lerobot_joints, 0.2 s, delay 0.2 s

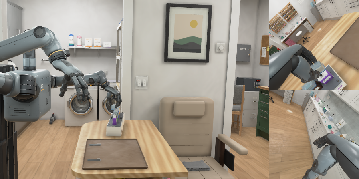R joints 93 145 -69 121 -81 81 -147, 349 -453 1261, 0 1 -100, 83 -56 0, 96, tips 17 -13 122, 29 106 123, 6 107 125, -18 107 121. L joints -23 81 25 130 74 -60 20, 483 381 1067, 3 0 -100, -98 21 -3, 18, tips 16 -29 124, 25 -63 125, 6 -64 125, -13 -42 56. Torso joints 696. Base. Camera 520 -1507 1424, 5 99 -13, 100 -5 3
{"right_j1.pos": 93.5, "right_j2.pos": 145.0, "right_j3.pos": -69.0, "right_j4.pos": 120.8, "right_j5.pos": -80.9, "right_j6.pos": 80.9, "right_j7.pos": -147.0, "right_grip.pos": 100, "right_thumb_x.pos": 16.9, "right_thumb_y.pos": -12.7, "right_thumb_z.pos": 121.9, "right_index_x.pos": 29.1, "right_index_y.pos": 106.0, "right_index_z.pos": 123.5, "right_middle_x.pos": 5.6, "right_middle_y.pos": 107.0, "right_middle_z.pos": 124.6, "right_ring_x.pos": -18.0, "right_ring_y.pos": 106.8, "right_ring_z.pos": 121.1, "left_j1.pos": -22.8, "left_j2.pos": 80.7, "left_j3.pos": 24.8, "left_j4.pos": 130.3, "left_j5.pos": 73.6, "left_j6.pos": -60.2, "left_j7.pos": 20.1, "left_grip.pos": 19, "left_thumb_x.pos": 16.0, "left_thumb_y.pos": -28.7, "left_thumb_z.pos": 123.6, "left_index_x.pos": 24.9, "left_index_y.pos": -63.0, "left_index_z.pos": 124.8, "left_middle_x.pos": 5.6, "left_middle_y.pos": -63.6, "left_middle_z.pos": 124.5, "left_ring_x.pos": -13.5, "left_ring_y.pos": -42.0, "left_ring_z.pos": 56.4, "t1.pos": 696.1, "forward.pos": 0.0, "left.pos": 0.0, "turn_left.pos": 0.0}

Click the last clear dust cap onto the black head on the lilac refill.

{"right_j1.pos": 93.5, "right_j2.pos": 145.1, "right_j3.pos": -69.1, "right_j4.pos": 120.8, "right_j5.pos": -80.9, "right_j6.pos": 80.9, "right_j7.pos": -147.1, "right_grip.pos": 100, "right_thumb_x.pos": 16.8, "right_thumb_y.pos": -12.7, "right_thumb_z.pos": 121.9, "right_index_x.pos": 29.1, "right_index_y.pos": 105.9, "right_index_z.pos": 123.5, "right_middle_x.pos": 5.6, "right_middle_y.pos": 107.0, "right_middle_z.pos": 124.6, "right_ring_x.pos": -18.0, "right_ring_y.pos": 106.8, "right_ring_z.pos": 121.1, "left_j1.pos": -22.7, "left_j2.pos": 81.5, "left_j3.pos": 19.6, "left_j4.pos": 129.9, "left_j5.pos": 63.8, "left_j6.pos": -58.5, "left_j7.pos": 31.7, "left_grip.pos": 4, "left_thumb_x.pos": 19.2, "left_thumb_y.pos": -54.8, "left_thumb_z.pos": 114.2, "left_index_x.pos": 24.0, "left_index_y.pos": -48.3, "left_index_z.pos": 119.9, "left_middle_x.pos": 5.6, "left_middle_y.pos": -51.0, "left_middle_z.pos": 119.5, "left_ring_x.pos": -13.4, "left_ring_y.pos": -42.1, "left_ring_z.pos": 56.4, "t1.pos": 696.2, "forward.pos": 0.0, "left.pos": 0.0, "turn_left.pos": 0.0}
